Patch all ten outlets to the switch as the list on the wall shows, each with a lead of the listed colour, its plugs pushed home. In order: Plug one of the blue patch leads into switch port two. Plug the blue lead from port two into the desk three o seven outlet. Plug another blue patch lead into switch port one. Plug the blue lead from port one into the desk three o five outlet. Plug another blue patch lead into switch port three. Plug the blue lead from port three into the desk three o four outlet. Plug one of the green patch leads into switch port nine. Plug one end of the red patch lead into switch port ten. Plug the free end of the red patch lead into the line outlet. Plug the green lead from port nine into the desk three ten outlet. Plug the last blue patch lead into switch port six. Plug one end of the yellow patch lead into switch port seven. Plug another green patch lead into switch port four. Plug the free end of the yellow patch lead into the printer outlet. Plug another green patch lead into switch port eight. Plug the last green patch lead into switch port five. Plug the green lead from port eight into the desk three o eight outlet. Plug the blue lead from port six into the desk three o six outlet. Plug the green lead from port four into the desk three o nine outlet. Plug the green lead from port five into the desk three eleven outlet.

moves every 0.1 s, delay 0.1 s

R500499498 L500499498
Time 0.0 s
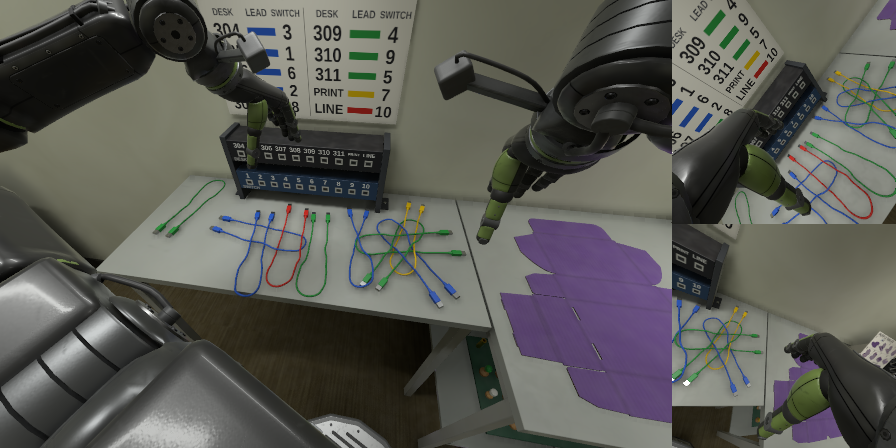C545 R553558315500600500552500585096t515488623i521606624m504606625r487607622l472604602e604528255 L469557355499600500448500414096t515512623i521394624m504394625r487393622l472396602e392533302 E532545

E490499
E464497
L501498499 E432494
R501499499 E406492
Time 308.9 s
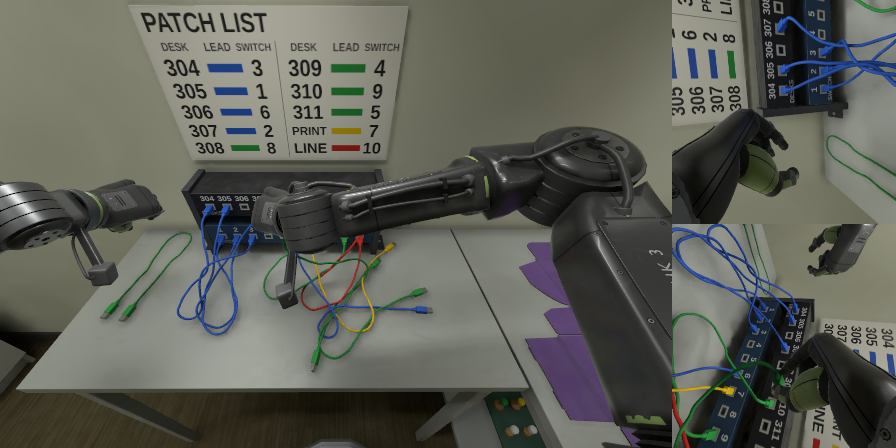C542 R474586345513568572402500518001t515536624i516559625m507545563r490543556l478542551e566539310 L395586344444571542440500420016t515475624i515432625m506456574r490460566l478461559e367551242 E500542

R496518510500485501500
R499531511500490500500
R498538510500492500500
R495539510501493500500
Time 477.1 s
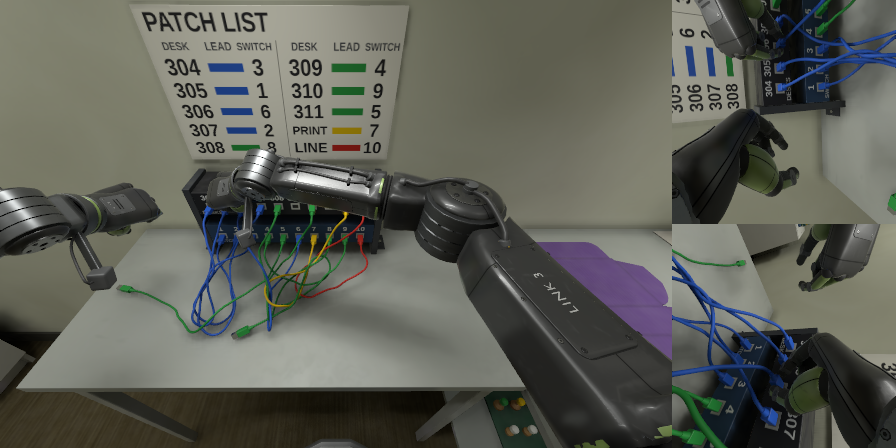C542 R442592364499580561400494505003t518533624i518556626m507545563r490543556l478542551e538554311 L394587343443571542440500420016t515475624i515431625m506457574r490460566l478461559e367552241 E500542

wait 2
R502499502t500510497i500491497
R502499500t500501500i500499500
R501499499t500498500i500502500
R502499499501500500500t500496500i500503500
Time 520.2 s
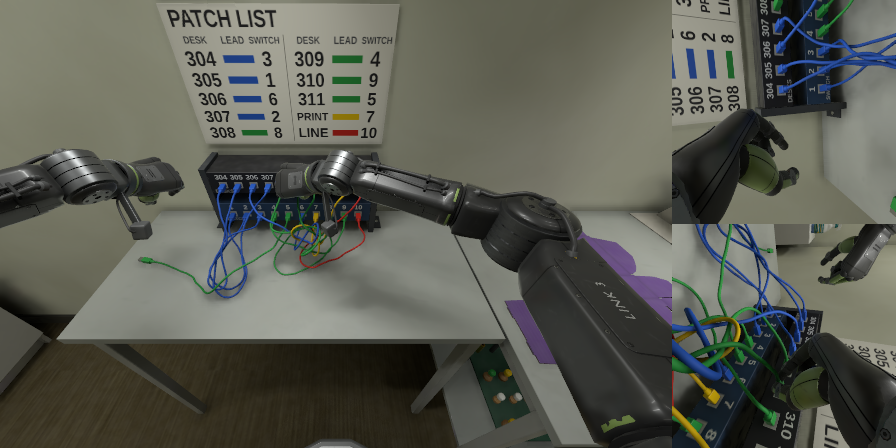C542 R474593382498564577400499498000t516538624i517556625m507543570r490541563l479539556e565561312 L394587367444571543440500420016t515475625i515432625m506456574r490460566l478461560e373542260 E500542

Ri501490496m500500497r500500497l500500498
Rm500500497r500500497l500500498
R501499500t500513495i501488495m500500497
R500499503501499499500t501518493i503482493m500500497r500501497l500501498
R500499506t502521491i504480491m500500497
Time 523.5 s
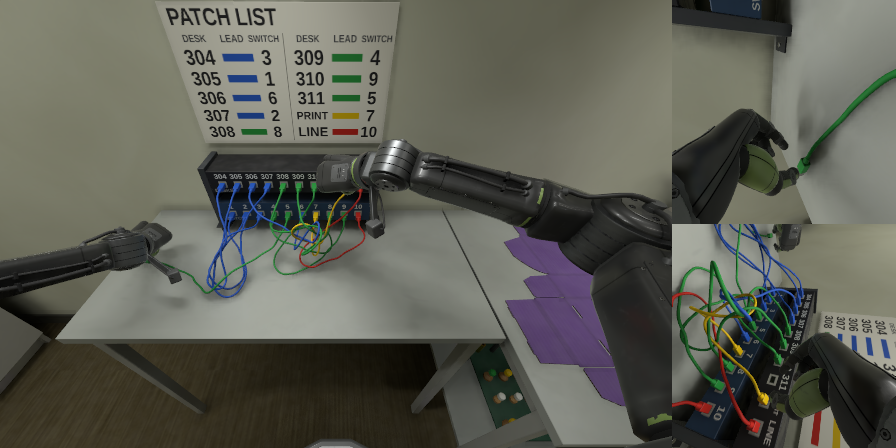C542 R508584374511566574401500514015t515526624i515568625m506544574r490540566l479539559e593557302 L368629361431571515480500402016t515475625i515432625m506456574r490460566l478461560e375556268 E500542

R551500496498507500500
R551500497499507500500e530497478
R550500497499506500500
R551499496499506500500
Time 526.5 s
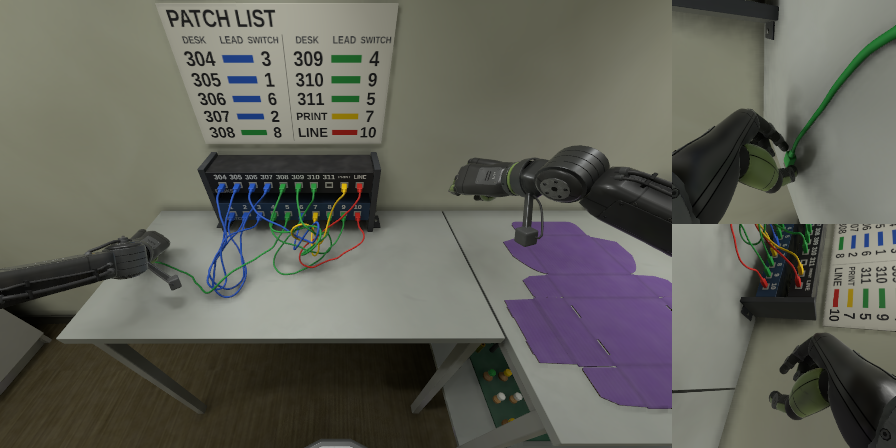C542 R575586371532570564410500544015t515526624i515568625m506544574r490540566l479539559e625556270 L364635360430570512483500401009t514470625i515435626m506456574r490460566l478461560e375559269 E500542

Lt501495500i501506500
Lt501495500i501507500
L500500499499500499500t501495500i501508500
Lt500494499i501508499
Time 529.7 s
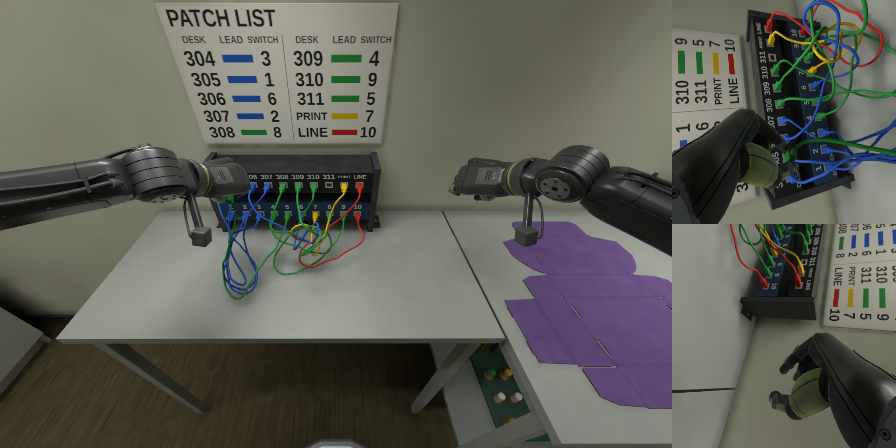C542 R575586371532570564410500544015t515526624i515568625m506544574r490540566l479539559e625556270 L443585367462572558416499446002t515465625i516441626m506455563r490457556l478458551e383538277 E500542

L549499501500515500500
L549498502500515500500
L548499502500515499500
L548499502500515499500t501489497i501511497
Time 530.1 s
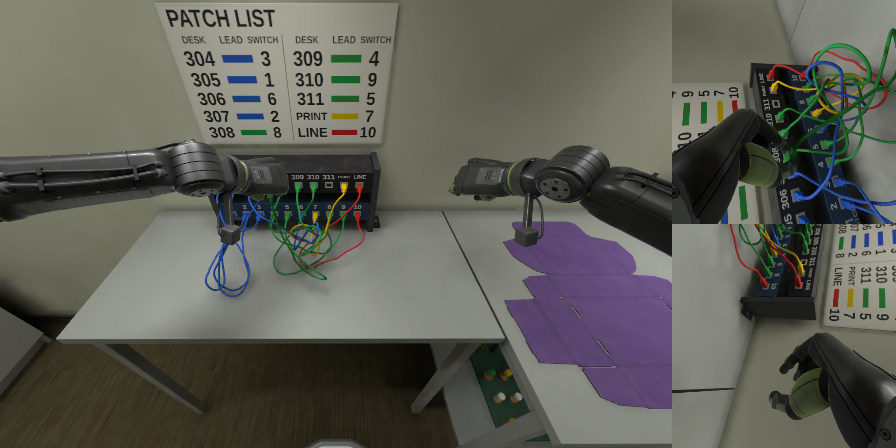C542 R575586371532570564410500544015t515526624i515568625m506544574r490540566l479539559e625556270 L463585369475572565407499464002t515465625i516441626m506455563r490457556l478458551e392535287 E500542

L547499502500515500500t501490497i501510497e527494520
L547499503500515500500e530494520
L546501505500515499500t502490497e530497519
L536505509500513499500t502489497i502511497e527503517
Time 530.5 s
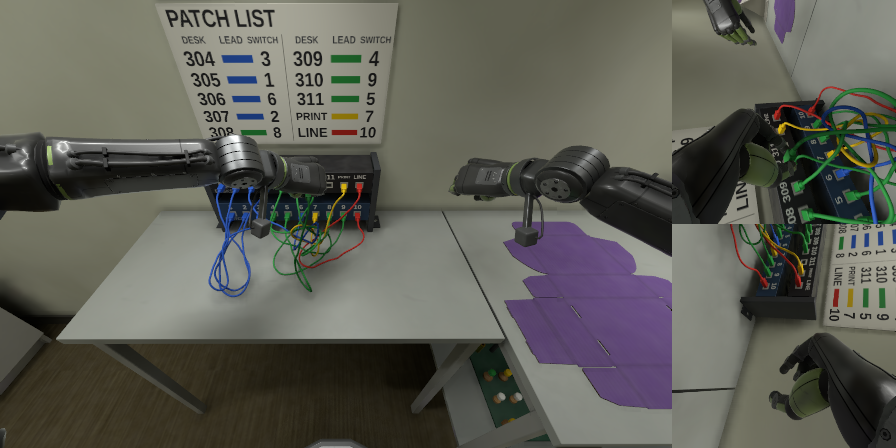C542 R575586371532570564410500544015t515526624i515568625m506544574r490540566l479539559e625556270 L485585371490572568401499486002t515465625i516441626m506455563r490457556l478458551e405533296 E500542

L521511516500509500500t502487496i502513496
L508515520500506500500t502485495i502515495
L501515521500504499500t502484494i502517493
L498511516500503499500t502482494i503519493
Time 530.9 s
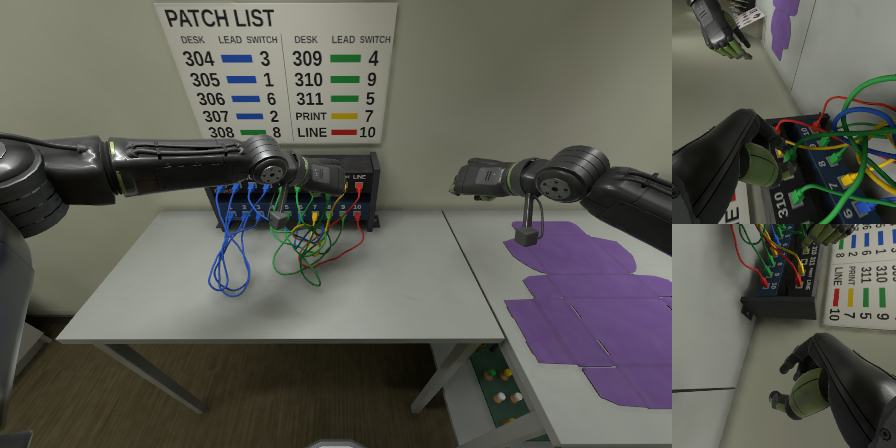C542 R575586371532570564410500544015t515526624i515568625m506544574r490540566l479539559e625556270 L491591380498573568400500497002t515465624i516441626m506455563r490457556l478458551e412539301 E500542

L499505506t503480493i504520492
L499500500t502485495i502514495
L499498498501500500500t502490497i501510497
hold
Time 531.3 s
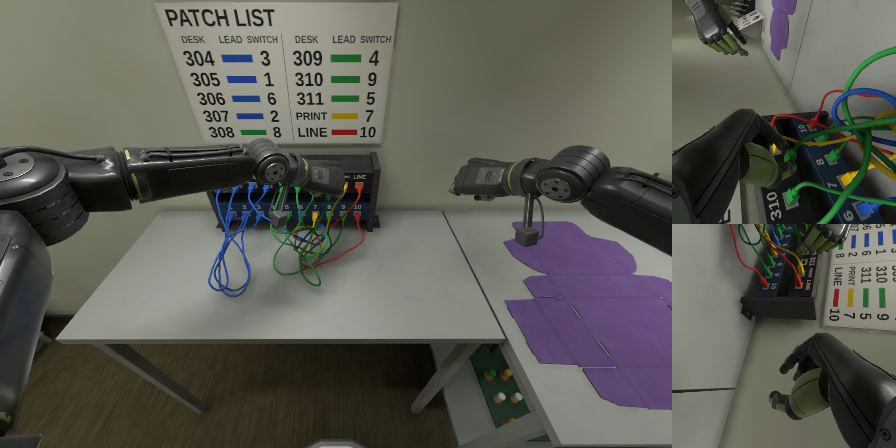C542 R575586371532570564410500544015t515526624i515568625m506544574r490540566l479539559e625556270 L491593382499572569400500499002t515465625i516441626m506455563r490457556l478458551e412542302 E500542

hold
hold
hold
L498499499
hold
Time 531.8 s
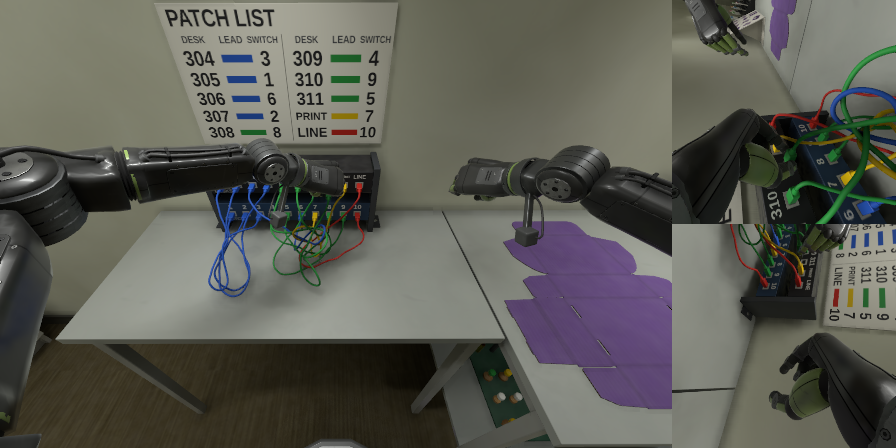C542 R575586371532570564410500544015t515526624i515568625m506544574r490540566l479539559e625556270 L491593382499572569400500498002t515465625i516441626m506455563r490457556l478458551e412542302 E500542

hold
hold
L499498502t501492498i502509497
L499496506t501493498i501509497m500500501r500500501l501501501
L499496507i501508498r500500502
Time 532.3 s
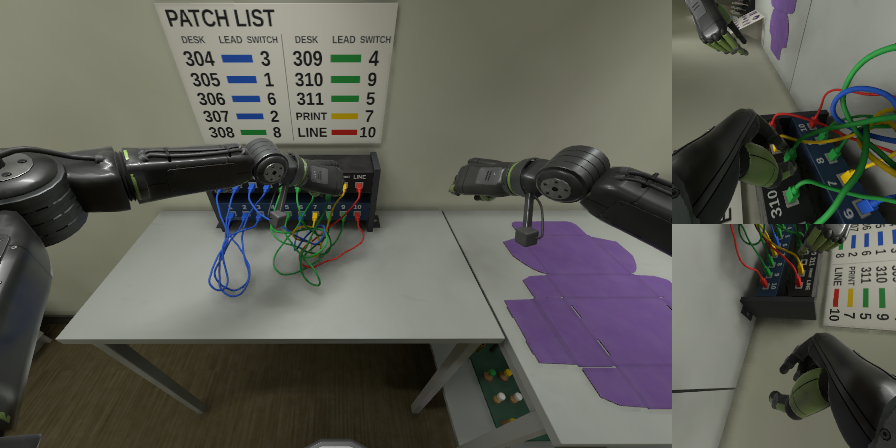C542 R575586371532570564410500544015t515526624i515568625m506544574r490540566l479539559e625556270 L490593383499572569400500498002t515465625i516441626m506455563r490457556l478458551e413542302 E500542

L499497507i501507498m500501502l501501502
L499498505m500501502r500501502
L500499504t501493498i501507498m500501502
L500499504m500500502l500500501
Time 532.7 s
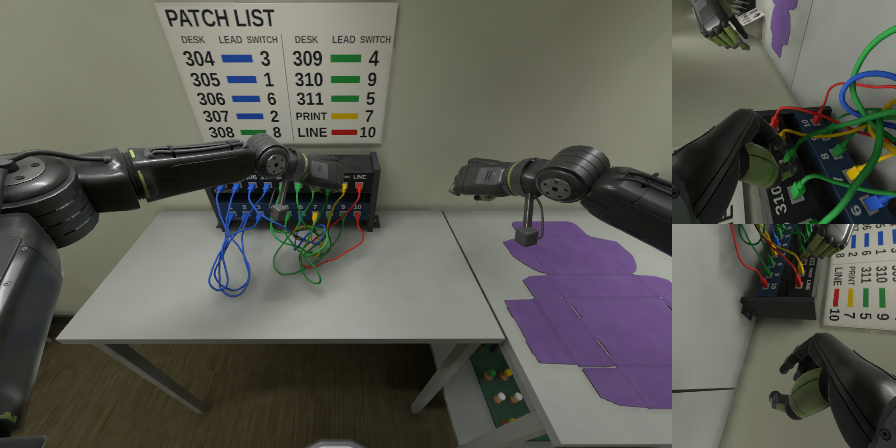C542 R575586371532570564410500544015t515526624i515568625m506544574r490540566l479539559e625556270 L490592387499573569400500498002t515465625i516441626m507456565r490458558l479459553e414544303 E500542

L499498503r500500501
L499498502
Lt500492498i501508498
Lt500491497i501509497m500500499r500500499
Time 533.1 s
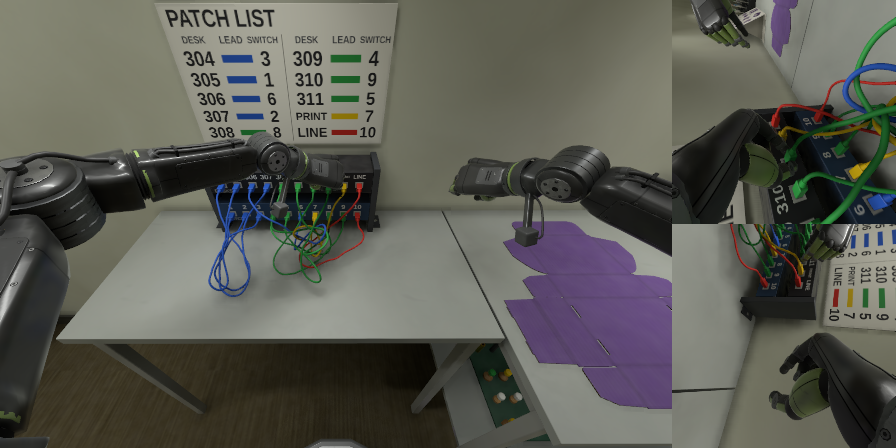C542 R575586371532570564410500544015t515526624i515568625m506544574r490540566l479539559e625556270 L491592388499573569400500499002t516465625i516441626m507456567r490458559l478459553e415545304 E500542

Lt500489497i501510497m500500498r500499498l500500499
Lt500487496i502512496
L498500502t501480493i503518493
L498500505t501479492i504519492m500499498r500500499l500499499
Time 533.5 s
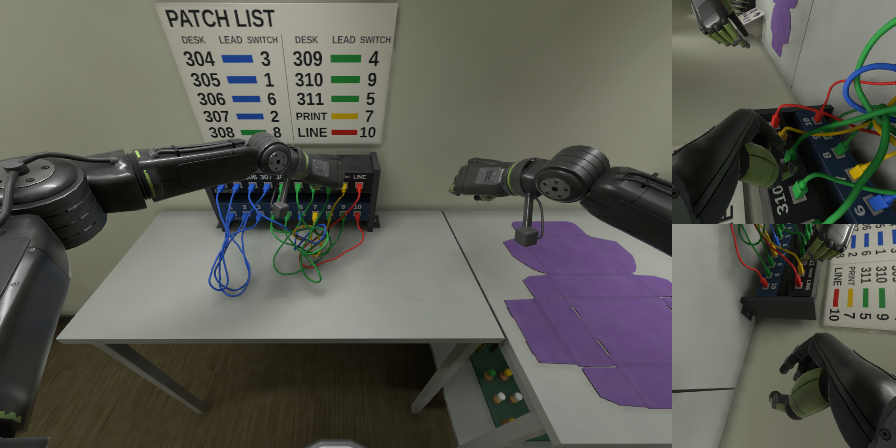C542 R575586371532570564410500544015t515526624i515568625m506544574r490540566l479539559e625556270 L491592388499573569400500499002t516465625i516441626m507456565r490457558l478459553e415545304 E500542

L498500505r500500498
L498499504t501480493l500499499
L498500503i501519492
hold
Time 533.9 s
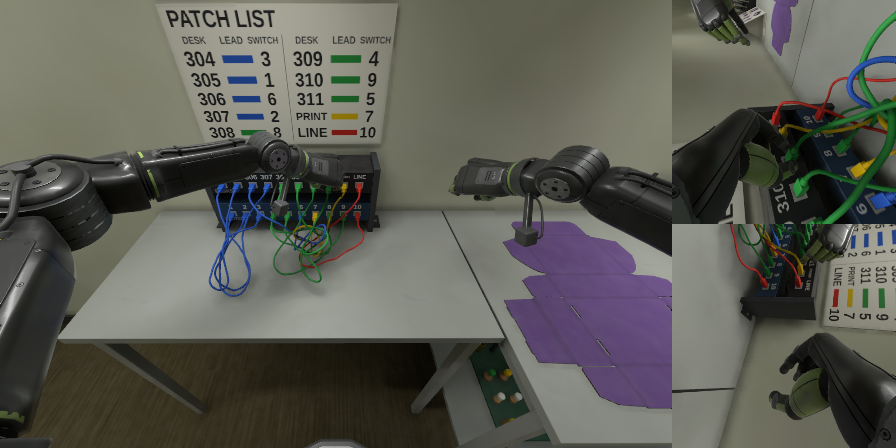C542 R575586371532570564410500544015t515526624i515568625m506544574r490540566l479539559e625556270 L490592389499573569400500499002t518465625i519442626m507455563r490457556l478458551e416546305 E500542

hold
L498500500t499485495i500515495
L498499498t500495499i500505499
L498499498t501501500i501499500
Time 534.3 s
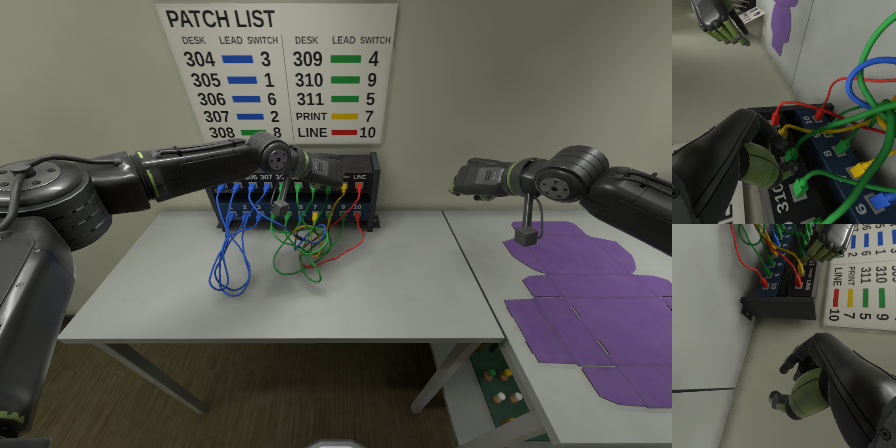C542 R575586371532570564410500544015t515526624i515568625m506544574r490540566l479539559e625556270 L490592389499573569400500499002t517465625i517441626m507455563r490457556l478458551e415546304 E500542

L498499498t501503500i501497500
L499500494503499500500t501504500i501496500e498491498
L499501488506499500500t500503500
L499501485508500500500i500499500m500500501r500500501
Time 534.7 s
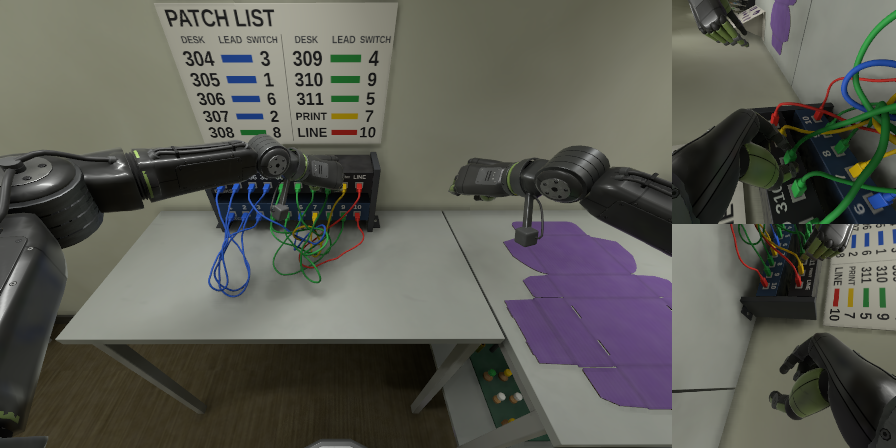C542 R575586371532570564410500544015t515526624i515568625m506544574r490540566l479539559e625556269 L490592386498569572400500497008t518469625i519437626m507455563r490457556l478458551e413542302 E500542

L500502485507501499500t499500500i499500500m500501505r500500503l501502503e494490495
L500501490t498500499i497500499m500500506r500501504l500501503e498495498
L500500496501500500500m500500506r500502507l500501504e501498500
Lt498500500m500500505e502499501
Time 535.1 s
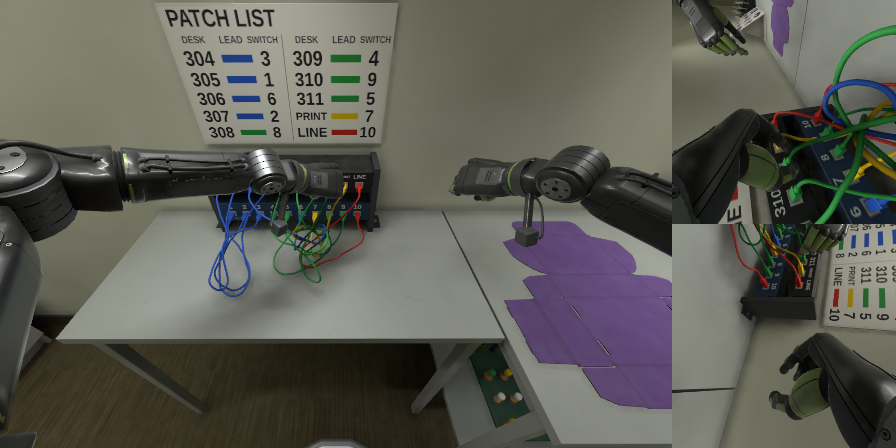C542 R575586371532570564410500544015t515526624i515568625m506544574r490540566l479539559e625556270 L491593383498564577400500498008t516469624i516437625m507455570r490459562l478459555e412539301 E500542

Li499500500m500501504r500500504l501502504
Lm500501504r500500502
Lm500500502r500500502l501501503
Lm500500501
L499499498
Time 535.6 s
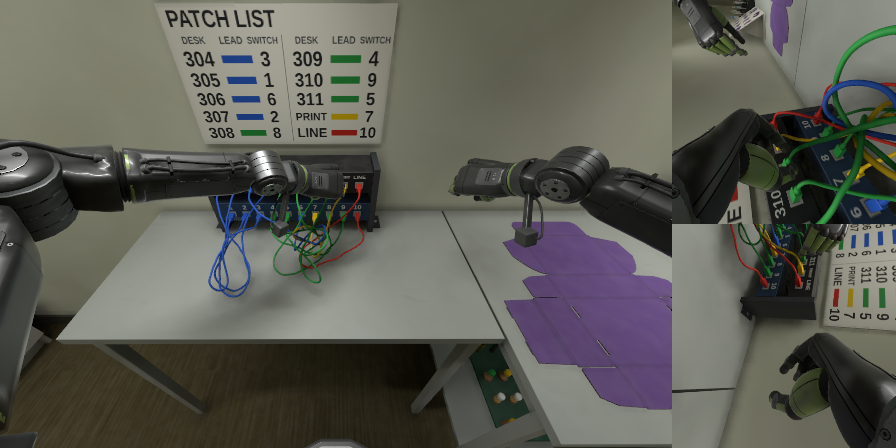C542 R575586371532570564410500544015t515526624i515568625m506544574r490540566l479539559e625556270 L491593383498564577400500498008t515469625i516437626m507456574r490459565l479461559e412539301 E500542

Ll500500501
L499499498
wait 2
Lt500494500i500505500
hold
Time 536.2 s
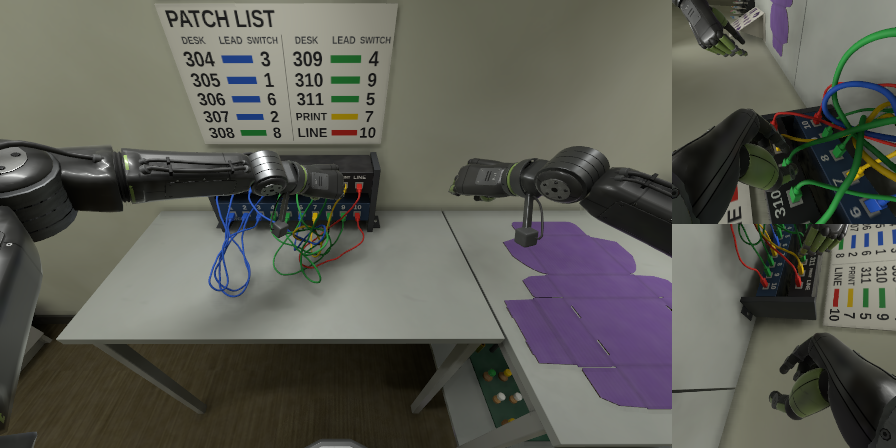C542 R575586371532570564410500544015t515526624i515568625m506544574r490540566l479539559e625556270 L491593383498564577400500498004t515467625i515439626m507456574r490459566l479461560e412539301 E500542

Lt500494500i501506500
Lt500498500i501506500
Lt500500499i501505500
Li501506500
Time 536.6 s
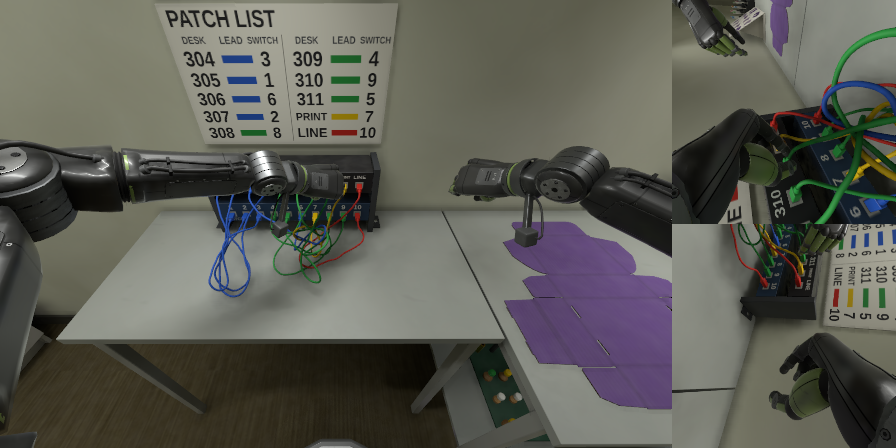C542 R575586371532570564410500544015t515526624i515568625m506544574r490540566l479539559e625556270 L491593383498564577400500498000t515465625i516445626m507456574r490459566l479461560e412539301 E500542

Lt500493498i500505498
Lt502483495i502512495m500500498r500500498l500500498
Lt502476491i503520490m500500497r500500497l501500497
Lt502476490i504522489
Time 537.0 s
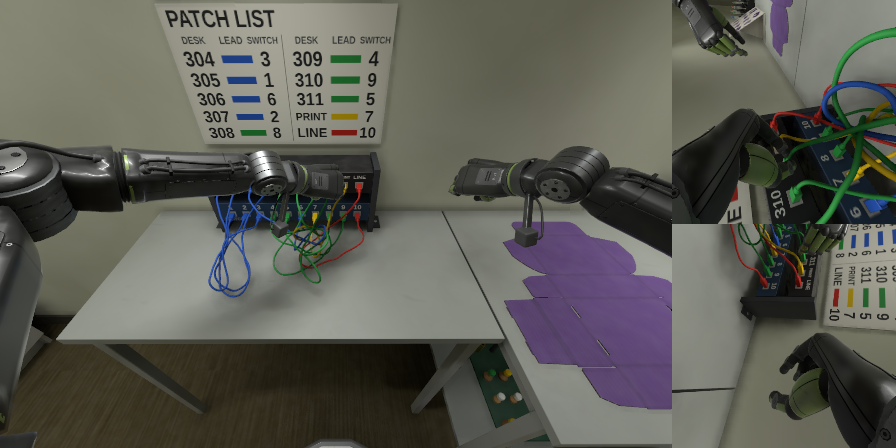C542 R575586371532570564410500544015t515526624i515568625m506544574r490540566l479539559e625556270 L491593383498564577400500498000t516462624i518446626m507456572r490459563l479461558e412539301 E500542

Lt502477491m500500497r500500497l501499497
Lm500500497r500500497
Lm500500497l500500498
Lm500500497r500500497l500500498
